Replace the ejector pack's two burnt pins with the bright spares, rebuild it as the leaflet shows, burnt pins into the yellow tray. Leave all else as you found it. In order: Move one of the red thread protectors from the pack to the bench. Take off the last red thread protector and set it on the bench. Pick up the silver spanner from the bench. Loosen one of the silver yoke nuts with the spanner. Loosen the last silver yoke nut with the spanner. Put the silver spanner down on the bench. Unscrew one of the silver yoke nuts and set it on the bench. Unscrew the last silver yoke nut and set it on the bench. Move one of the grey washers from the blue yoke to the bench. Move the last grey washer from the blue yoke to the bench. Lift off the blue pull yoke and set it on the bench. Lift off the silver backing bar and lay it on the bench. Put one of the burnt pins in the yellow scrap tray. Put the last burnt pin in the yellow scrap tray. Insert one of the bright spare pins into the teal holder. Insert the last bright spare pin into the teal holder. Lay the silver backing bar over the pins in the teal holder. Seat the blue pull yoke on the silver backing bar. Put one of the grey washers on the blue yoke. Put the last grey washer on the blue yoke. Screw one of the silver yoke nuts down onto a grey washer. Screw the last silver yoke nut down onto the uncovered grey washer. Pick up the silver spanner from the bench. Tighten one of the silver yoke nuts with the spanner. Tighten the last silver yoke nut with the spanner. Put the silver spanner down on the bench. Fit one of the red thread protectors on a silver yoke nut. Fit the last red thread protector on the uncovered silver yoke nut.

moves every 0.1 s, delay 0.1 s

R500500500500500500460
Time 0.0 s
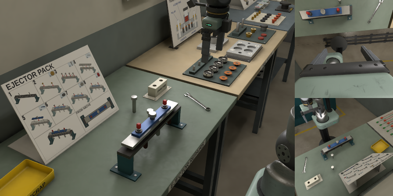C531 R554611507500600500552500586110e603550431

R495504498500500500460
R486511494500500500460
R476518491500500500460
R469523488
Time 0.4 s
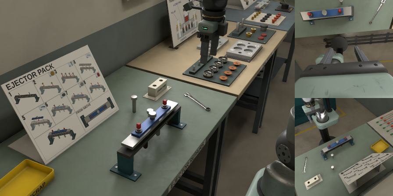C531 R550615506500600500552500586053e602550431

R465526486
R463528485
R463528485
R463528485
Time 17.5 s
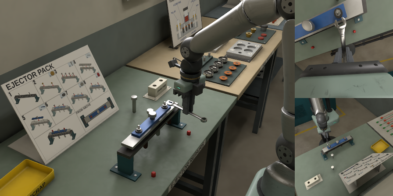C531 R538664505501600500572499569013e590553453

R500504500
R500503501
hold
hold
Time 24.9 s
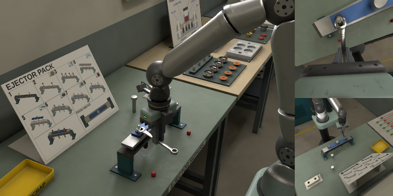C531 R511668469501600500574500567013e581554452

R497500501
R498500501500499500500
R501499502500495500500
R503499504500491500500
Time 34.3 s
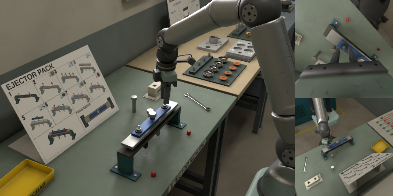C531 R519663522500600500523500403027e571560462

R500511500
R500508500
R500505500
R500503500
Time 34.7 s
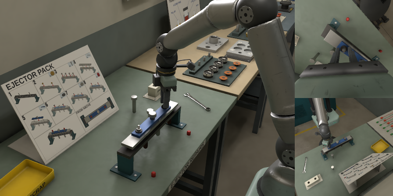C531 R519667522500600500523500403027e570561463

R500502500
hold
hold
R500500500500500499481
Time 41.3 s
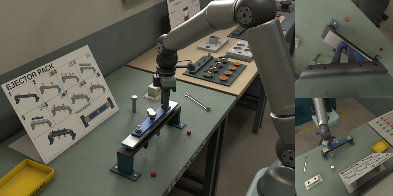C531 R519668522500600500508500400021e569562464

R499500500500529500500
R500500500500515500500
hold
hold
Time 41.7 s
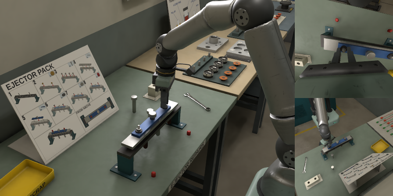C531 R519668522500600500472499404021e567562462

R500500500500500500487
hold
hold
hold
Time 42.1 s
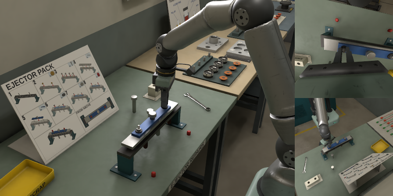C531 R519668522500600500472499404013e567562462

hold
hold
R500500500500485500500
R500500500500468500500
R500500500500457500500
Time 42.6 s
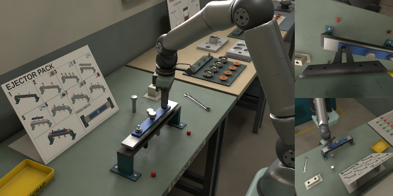C531 R519668522500600500481500402013e567562462

R500500500500452500500
R500500500500449500500
R500500500500448500500
R500500500500449500500
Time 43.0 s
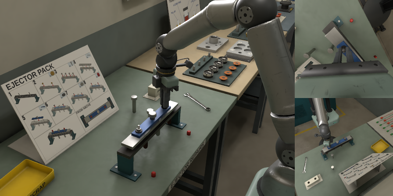C531 R519668522500600500550500414013e570562464

R500500501500449500500e510500509
R500500501500448500500
R500500501500448500500
R500500501500449500500
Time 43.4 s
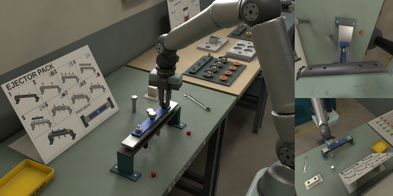C531 R519667522500600500597500475013e574562468

R500500501500449500500
R500500501500448500500
R499500501500448500500
R499500501500449500500
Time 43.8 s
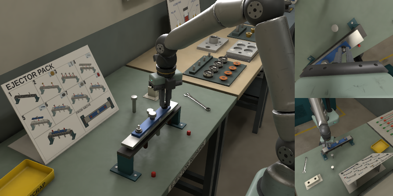C531 R519667522500600500586500552013e577562471

R499500501500449500500
R499500501500448501500e510502511
R499500500500448501500
R499500500500448500500
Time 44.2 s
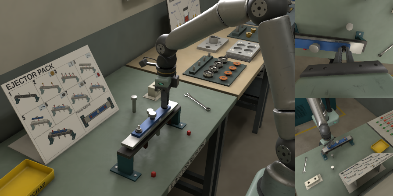C531 R519667522500600500523500597012e580563474

R499500500500448500500
R499500500500449500500
R499500500500449500500
R499501500499448500500
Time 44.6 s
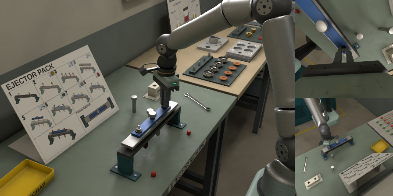C531 R519667522500600501447500585012e584564478

R499501500499448500500
R499501499500449500500e512506514
R499501499500451500500
R500501499499459501500
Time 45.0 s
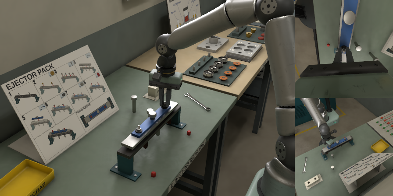C531 R519667523500600501402500522012e588566483

R500501499499471500510
R500501499500485500508
hold
hold
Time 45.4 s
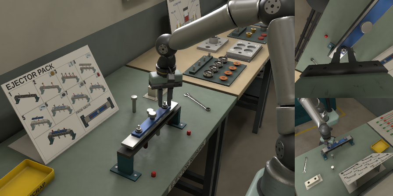C531 R519667522500600501403500476020e591567487

R500500501499503500500
R500500500499515500500
R500500500500530500500
R500500500501542500500
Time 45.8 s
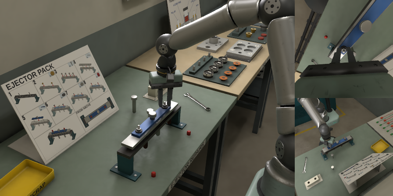C531 R519668522500600500401500486020e591567486

R500500500500549500500
R500499500500551500500
R500499500500551500500
R500500500500551500500
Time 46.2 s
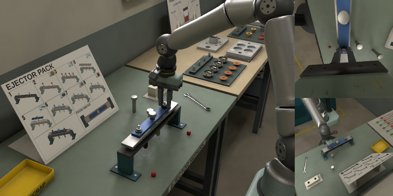C531 R519667523500600500416500554020e586565481

R500500500500552500500
R499500500500552500500
R500500500500551500500
R500500500500551500500
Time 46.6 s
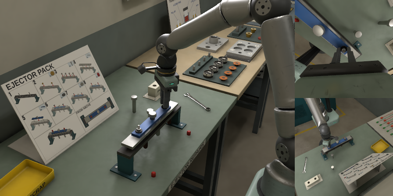C531 R519667522500600500479500598020e582563476

R500500499500551500500e494499494
R500500500500552500500
R500500501500552500500
R500500500500551500500
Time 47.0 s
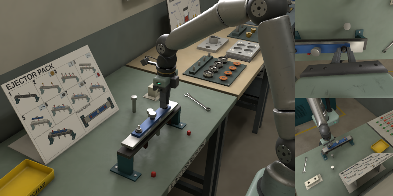C531 R519667522500600500555500584020e579562473

R500500500500551500500
R500500500500552500500
R500500500500552500500
R500499500500551500500
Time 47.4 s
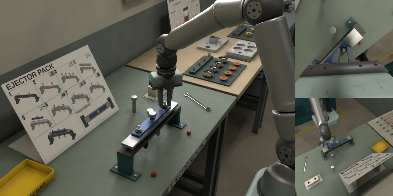C531 R519668522500600500598500519020e575562469

R500499500500551500500
R500500500500551500500
R500500500500552500500
R500500500500552500500e495500495
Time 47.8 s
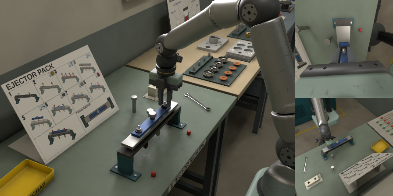C531 R519667522500600500583500444020e572562466

R500500500500551500500
R500500500500551500500
R499500499500550500500
R500500500500541500500
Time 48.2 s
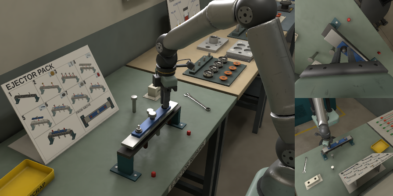C531 R519667522500600500518500402020e569562463

R500500500500529500500
R500500500500515500500
hold
hold
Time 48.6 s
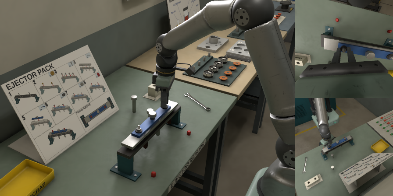C531 R519667522500600500473499404020e567562461

R500500500500500500487
hold
hold
hold
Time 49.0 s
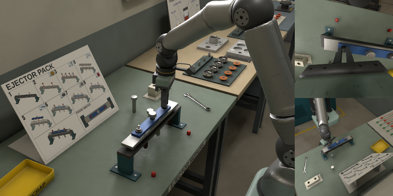C531 R519667522500600499472499404013e567562461

hold
hold
R500500500500484500500
R500500500500468500500
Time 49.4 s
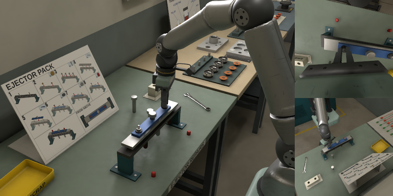C531 R519667522500600500475499403013e567562461

R500500500500458500500
R500500500500451500500
R500500500500449500500
R500500500500449500500
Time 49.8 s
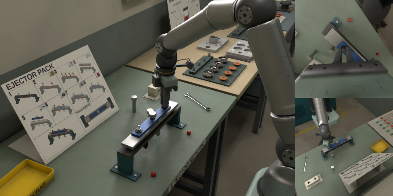C531 R519667522500600500542500409012e569562464

R500500500500449500500e510500509
R500500500500449500500
R500500500500448500500
R500500501500448500500
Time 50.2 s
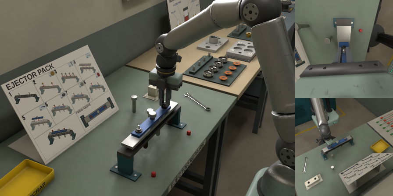C531 R519667522500600500594500465012e573562467

R500500501500448500500
R500501501500449500500
R500501501500449500500
R499501501500449500500
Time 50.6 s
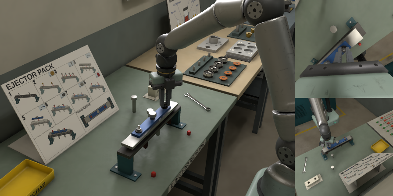C531 R519667522500600500590500543012e576562470

R499501500500448500500
R499501500500448500500
R499501500500448500500e510502511
R499501500499448500500
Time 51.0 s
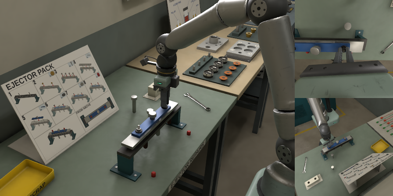C531 R519667522500600501533499594012e579562473

R499501500499449500500
R499501500500449500500
R499501500500448500500
R499501500500448500500
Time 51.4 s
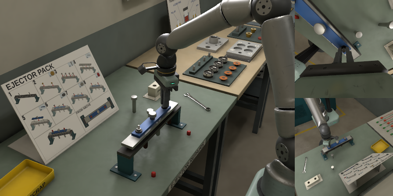C531 R519667522500600500456500590012e583563477

R499501500500448501500
R499501500499449500500
R499501500499449500500
R499501500500450501500e512506514
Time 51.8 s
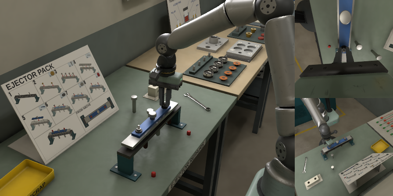C531 R519667523501600500405501532012e587565482

R500501500500459501500
R500501500500471500510
R500501499500485500508
hold
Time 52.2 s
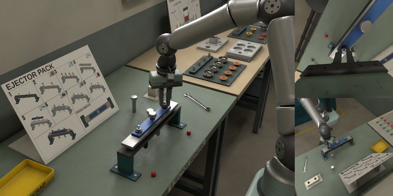C531 R519667522500600501403500477023e591567486

R500500500
R500500500500503500500
R500500500500515500500
R500500500500530500500
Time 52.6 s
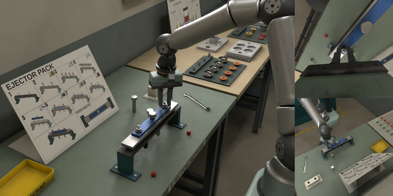C531 R519667522500600500402500481020e591567486

R500500500500542500500
R500500500500549500500
R500500500500551500500
R500499500500551500500
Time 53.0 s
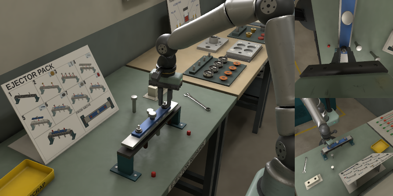C531 R519667522500600500411500545020e587565482

R500500500500551500500
R500500500500552500500
R500500500500552500500
R500500500500551500500
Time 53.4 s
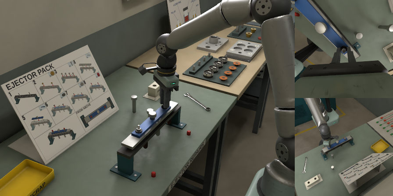C531 R519667522500600500470500595020e583563477

R500500500500551500500e494499494
R500499500500551500500
R500500500500551500500
R499500500500552500500
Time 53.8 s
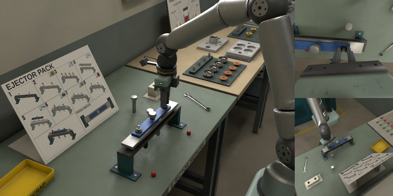C531 R519667522500600500546500589020e580562474

R500500500500552500500
R500500500500551500500
R500500500500551500500
R500500500500552500500
